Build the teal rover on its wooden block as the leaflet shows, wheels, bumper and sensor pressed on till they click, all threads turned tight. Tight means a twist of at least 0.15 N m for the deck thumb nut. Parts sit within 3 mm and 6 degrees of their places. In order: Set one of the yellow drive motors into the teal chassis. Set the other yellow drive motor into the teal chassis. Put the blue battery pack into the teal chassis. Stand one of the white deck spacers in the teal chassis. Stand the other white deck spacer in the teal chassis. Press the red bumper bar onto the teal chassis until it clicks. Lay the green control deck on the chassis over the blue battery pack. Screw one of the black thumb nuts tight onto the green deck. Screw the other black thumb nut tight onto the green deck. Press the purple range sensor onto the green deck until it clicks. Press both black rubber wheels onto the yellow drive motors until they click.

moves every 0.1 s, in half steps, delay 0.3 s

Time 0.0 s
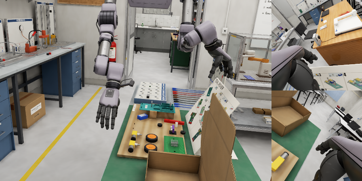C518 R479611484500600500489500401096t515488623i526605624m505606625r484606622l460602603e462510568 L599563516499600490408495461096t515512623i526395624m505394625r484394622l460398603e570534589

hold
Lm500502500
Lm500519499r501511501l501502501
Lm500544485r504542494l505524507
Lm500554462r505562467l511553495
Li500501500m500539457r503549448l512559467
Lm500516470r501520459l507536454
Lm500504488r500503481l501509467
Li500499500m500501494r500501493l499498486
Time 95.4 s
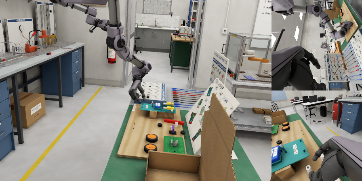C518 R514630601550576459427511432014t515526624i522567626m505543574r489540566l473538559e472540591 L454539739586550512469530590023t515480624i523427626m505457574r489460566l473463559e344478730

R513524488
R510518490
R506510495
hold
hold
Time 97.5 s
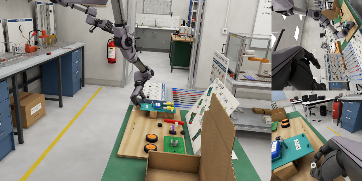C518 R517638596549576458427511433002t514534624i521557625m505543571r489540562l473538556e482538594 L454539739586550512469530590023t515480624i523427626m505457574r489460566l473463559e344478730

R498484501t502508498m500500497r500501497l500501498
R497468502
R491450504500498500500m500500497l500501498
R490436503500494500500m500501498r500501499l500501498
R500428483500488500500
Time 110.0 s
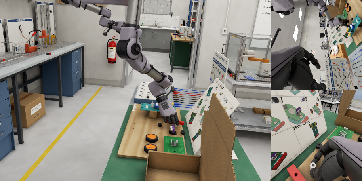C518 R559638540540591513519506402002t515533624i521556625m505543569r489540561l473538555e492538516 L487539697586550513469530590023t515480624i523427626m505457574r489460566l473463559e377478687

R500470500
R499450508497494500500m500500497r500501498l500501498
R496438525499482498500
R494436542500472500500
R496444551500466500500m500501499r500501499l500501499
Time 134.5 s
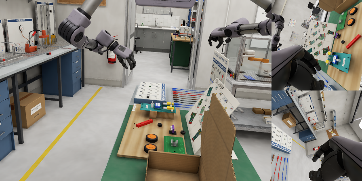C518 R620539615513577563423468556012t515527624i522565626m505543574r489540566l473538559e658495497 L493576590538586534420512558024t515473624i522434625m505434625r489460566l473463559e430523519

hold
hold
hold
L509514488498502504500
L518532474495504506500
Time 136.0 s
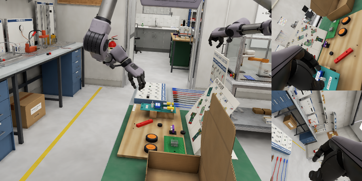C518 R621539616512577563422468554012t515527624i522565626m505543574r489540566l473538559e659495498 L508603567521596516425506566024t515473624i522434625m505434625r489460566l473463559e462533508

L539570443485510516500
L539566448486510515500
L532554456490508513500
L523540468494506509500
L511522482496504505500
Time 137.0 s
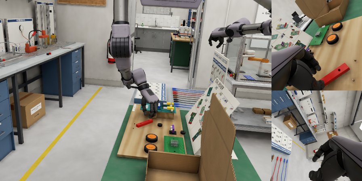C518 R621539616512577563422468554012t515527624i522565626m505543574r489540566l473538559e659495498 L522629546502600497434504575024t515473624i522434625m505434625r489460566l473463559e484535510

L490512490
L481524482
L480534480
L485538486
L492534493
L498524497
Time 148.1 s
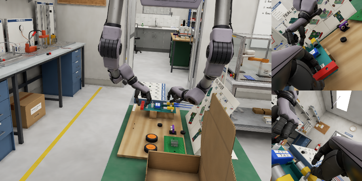C518 R556620583475579556468438572000t515537624i521556625m505543574r489540566l473538559e585532492 L515627577506600499401506511024t515473624i522433625m505433625r489460566l473462559e471538520

R498442501t501504499 L470424533513502500500
R498444501t502508499 L460420543516502501500
R500454500t502507499 L455420549518504501500
R501472502t501504499 L451418555521504502500
L450420553521504502500
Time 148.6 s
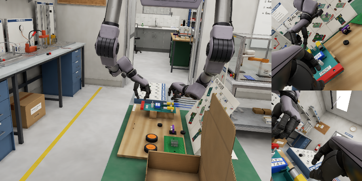C518 R557612583475579556467439572005t513530626i521556625m505543574r489540566l473538559e583529485 L512615580506600503401506512024t515473624i522434625m505433625r489460566l473462559e466537516

L450420553521504502500
L449418556523504500500
L449418556523504500500
L449420556521504502500
L449420556521504502500
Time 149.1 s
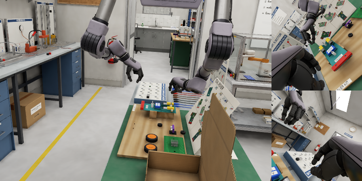C518 R557605583475579556467438572000t515537624i521556625m505543574r489540566l473538559e580526481 L499593594505598521401502517024t515473624i522434625m505433625r489460566l473462559e449533519

L449420556521504502500
L451420555521504502500
L449420556523504500500
L449420556523504500500
L449420556524504502500
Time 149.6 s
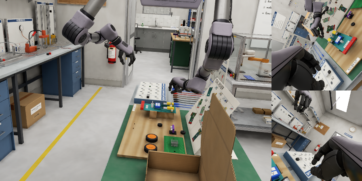C518 R557606583475579556467438572000t515537624i521556625m505543574r489540566l473538559e580526482 L485569611505591541402497520024t515473624i522434625m505433625r489460566l473462559e423519530

L449420556522504503500
L451426552521504502500
L458438544518504501500
L468452534516502501500
L483474520
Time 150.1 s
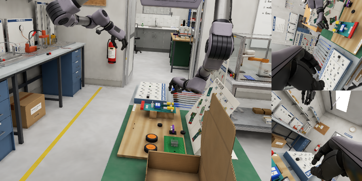C518 R557606583475579556467438572000t515537624i521556625m505543574r489540566l473538559e580526481 L472548626506582557403491523024t515473624i522434625m505433625r489460566l473462559e403496541

L493492508
hold
hold
hold
hold
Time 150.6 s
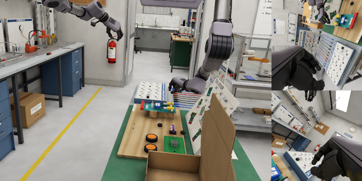C518 R557606583475579556467438572000t515537624i521556625m505543574r489540566l473538559e580526482 L467539632507577564403489524024t515473624i522434625m505433625r489460566l473462559e398485544

B499503501
B495510505
B489521512
B483532518
B478540523
R497500500 B474548528
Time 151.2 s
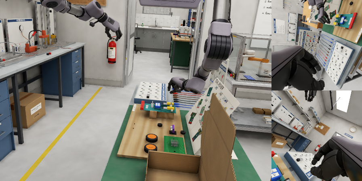C518 R552605582474579556466438571000t515537624i521556625m505543574r489540566l473538559e577526481 L461539629506576564403489522024t515473624i522434625m505433625r489460566l473462559e394485541

B470554531
L497500500 B468558533
B467559534
B469557533
B470555532
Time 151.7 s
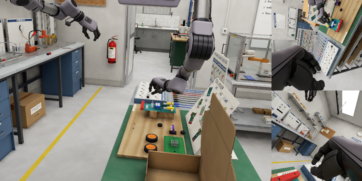C518 R519605571468579553459438567000t515537624i521556625m505543574r489540566l473538559e554526473 L424539609499577564401489512024t515473624i522434625m505433625r489460566l473462559e366485514

B473549528
B477542525
B482533520
B487524514
B493514508
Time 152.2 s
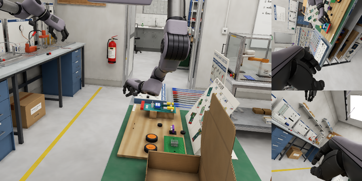C518 R485606556463579549452438563000t515537624i521556625m505543574r489540566l473538559e531526463 L387539584492577564401489501024t515473624i522434625m505433625r489460566l473462559e340485483

hold
hold
hold
hold
hold
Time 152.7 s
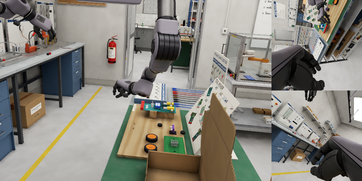C518 R478605553462579548450438561000t515537624i521556625m505543574r489540566l473538559e526526460 L378539577491576564401489499024t515473624i522434625m505433625r489460566l473462559e334485475

Rt500499500i500502501m500500501
Rt499489503i501515504m500501512
Rt499471503i503528503m500512533
Rt500462500i503534500m500542546
Rt501463496i503533496m500554536
Ri502522496m500543515
Ri501511497m500525502
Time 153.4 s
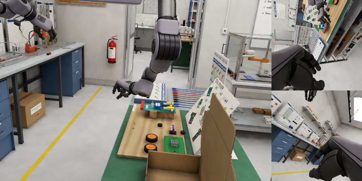C518 R478606553462579548450438561031t514517628i523578629m505549600r489540566l473538559e526526460 L378539577490577564401489499024t515473624i522434625m505433625r489460566l473462559e334485475

Rm500512499
hold
Rt500505501i500499500m500499500
R513502490496496498500t500509501i500496501m500495500
R528506477492490496500t500511501i499493501m500491500
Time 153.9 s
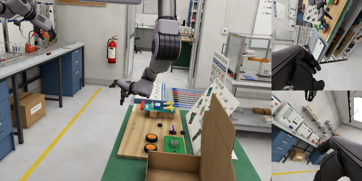C518 R478606553462579548450438561096t515488623i526606624m505605625r489540566l473538559e526526460 L378539577490577564401489499024t515473624i522434625m505433625r489460566l473462559e334485475

R548512461488484494500t500511500i499491500m500490500
R563516447483478490500t500510500i499490500m500490500
R575520441479474488500t500510500i499491500m500490500
R577520437479474488500t500510500i499491500m500489500
R576520438480474490500i499490500m500489500
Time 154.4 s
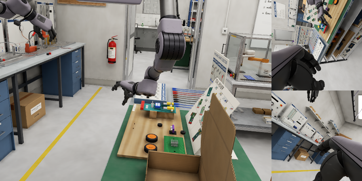C518 R485607547460583540443444560078t515502624i525595625m505595625r489540566l473538559e534524458 L378539577491577564401489499024t515473624i522434625m505433625r489460566l473462559e334485475

R575520436477474490500t500505500i499489500m500489500
R577522437477472490500t500504500i500495500m500495500
R576522438479472488500i500495500m500496500
R576522438479472488500t500503500i500496500
R575522436478474487500i500498500
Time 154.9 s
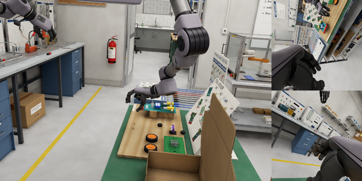C518 R503612531462591516426460554052t515513624i524581625m505580625r489540566l473538559e550519458 L378539577491577564401489499024t515473624i522434625m505433625r489460566l473462559e334485475

R575522436479474488500t500499500
R575522436477472490500t499500500i500499500
R576522438477472490500t500509499i500495499m500496499r500500499l500500499
R575522436477472490500t500502500i500499500m500499500r500499500l500500501
R572522436479474488500m500501500l500500501
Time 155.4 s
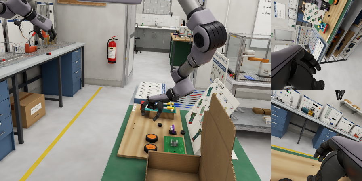C518 R523618513471595490411477541045t516517624i523576625m505576625r489540566l473538559e564515462 L378539577491577564401489499024t515473624i522434625m505433625r489460566l473462559e334485475

R570522440479474488500r500500501
R560518450482478489500
R547514459486482491500l500500499
R530508473491488494500
hold
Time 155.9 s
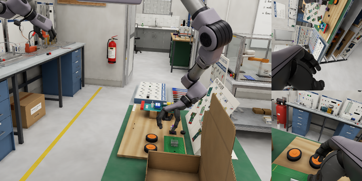C518 R544624494487592464402494519042t515518624i523575625m505575625r489540566l473538560e570515468 L378539577490577564401489499024t515473624i522434625m505433625r489460566l473462559e334485475

hold
hold
R499516498
R498532497
R496540495
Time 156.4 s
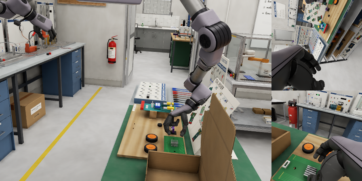C518 R550626489493591458401498512042t515518624i523575625m505576625r489540566l473538559e570515468 L378539577490577564401489499024t515473624i522434625m505433625r489460566l473462559e334485475

R496538495
R498530494
R499522496
R500512497
hold
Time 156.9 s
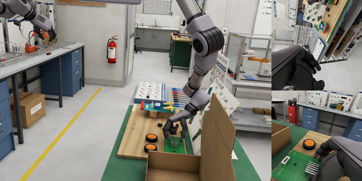C518 R549634488492591458401497513042t515518624i523575625m505576625r489540566l473538559e564522473 L378539577490576564401489499024t515473624i522434625m505433625r489460566l473462559e334485475

Rm500500501
Rt500502500i500498500
Rt500505500i500495500m500497501
hold
Rt500504500i500495500m500496501
Rt500501500i500495500
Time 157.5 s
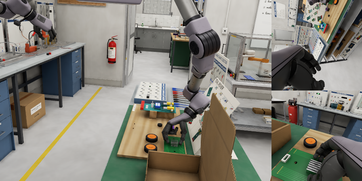C518 R549635488492591458401497512039t515520624i523573625m505575624r489540566l473538559e563523474 L378539577490577564401489499024t515473624i522434625m505433625r489460566l473462559e334485475

Rt500499500i500495500m500496501
Ri500495500
Ri500495500m500495500
Ri499495500
Ri500500499m500495500
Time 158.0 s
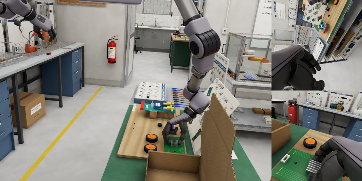C518 R549635488492591458401496512033t515521624i522565625m505574625r489540566l473538559e563523474 L378539577490577564401489499024t515473624i522434625m505433625r489460566l473462559e334485475

Ri500501500
Ri500501500m500496501
Rm500496501
hold
Rm500495500
Rm500495500
hold
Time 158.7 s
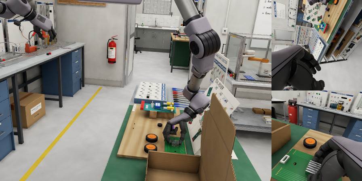C518 R549635488492591458401497512032t515520625i522564626m505568625r489540566l473538559e563523474 L378539577490577564401489499024t515473624i522434625m505433625r489460566l473462559e334485475

Rm500496501
Rm500496501
hold
Rm500495500
hold
Rt500504500i500499500m500500501
Rt501513498i500495498m500498499r500500498l500500499
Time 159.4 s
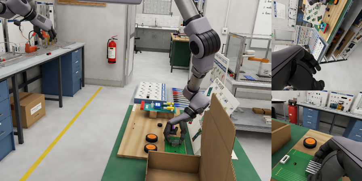C518 R549635488492591458401497512029t515519625i522564626m505563625r489540566l473538559e563523473 L378539577490577564401489499024t515473624i522434625m505433625r489460566l473462559e334485475

Rt501521496i499491498m500495498r500500497l500500497
Rt502524494i499490497m500491497r500500497
Rm500491497r500500497l500500498
Rt502524494i499490497m500490497r500500497l500500498
Rr500500497l500500498
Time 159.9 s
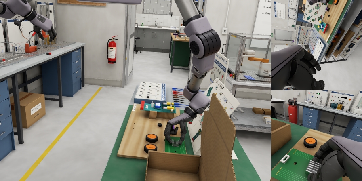C518 R549635488492591458401497512026t515521625i522562625m505562624r489540565l473538558e563523474 L378539577490577564401489499024t515473624i522434625m505433625r489460566l473462559e334485475

Rr500500497l500500498
hold
R498500501r500501497l500501498
R500484503
R500466510500502500500
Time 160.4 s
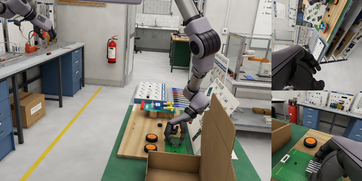C518 R549635488492591458401497512025t515522625i522561625m505561624r489540559l473538554e563523474 L378539577490577564401489499024t515473624i522434625m505433625r489460566l473462559e334485475

R502452529500512500500t501516496i499492497m500493497r500501499l500501499
R500452550500522500500t502517496m500492497l500501499
R499458566498532501500t502520495i499491497m500491496r500501499l500501499
R499468571498536501500t502522494i499490497m500490496r500501499l500501499
R497474575500540500500t502523494i499489497
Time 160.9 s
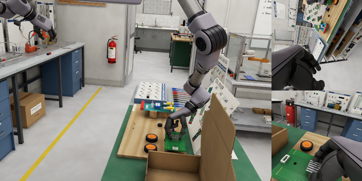C518 R549627494490591459402498520025t515522625i522562625m505562625r488542556l472539552e570516470 L378539577491577564401489499024t515473624i522434625m505433625r489460566l473462559e334485475

R495478576501540502500
R495482574501538502500i499489496
R497482575500538500500
R495482574500540500500
R497484572501540502500
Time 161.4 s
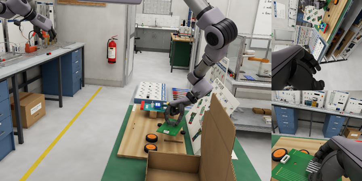C518 R548621511477590464413497549025t515522625i522562626m505562625r488543555l472540551e577513473 L378539577490577564401489499024t515473624i522434625m505433625r489460566l473462559e334485475

R497484572501540502500
R497486572500538500500
R495486574502538499500
R494486575502538499500
R494488572500538500500
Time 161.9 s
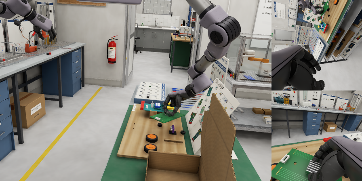C518 R546616533465590475437498578025t515522625i522562625m505562625r488543555l472540551e581511477 L378539577490577564401489499024t515473624i522434625m505433625r489460566l473462559e334485475

R495488574501540502500
R494490572502540499500
R494490572502540499500
R493492573500538500500
R495494574500538500500
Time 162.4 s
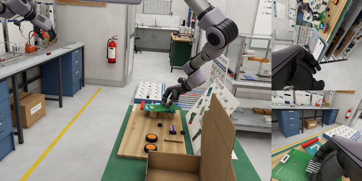C518 R545613553458590489468497595025t515522625i522562625m505562625r488543555l472540551e578514478 L378539577490576564401489499024t515473624i522434625m505433625r489460566l473462559e334485475

R494496572502538499500
R493502568502538499500
R493514550502528499500
R496524531500516497500
R500520513499508498500
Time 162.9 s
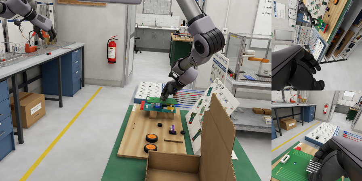C518 R543611572456590503502497600025t515522625i522562625m505562625r488543555l472540551e565524478 L378539577490576564401489498024t515473624i522434625m505433625r489460566l473462559e334485475

hold
hold
hold
hold
R500500500
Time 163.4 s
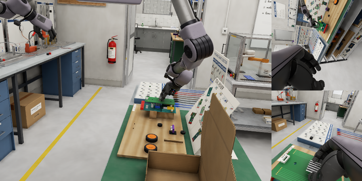C518 R543615576457590506510497600025t515522625i522562625m505562625r488543555l472540551e560528481 L378539577490577564401489499024t515473624i522434625m505433625r489460566l473462559e334485475

R501500502
R503500500
R503500500
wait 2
R500500500502502499500
R500500497503502498500
R501500494503502498500t503523493m500489495
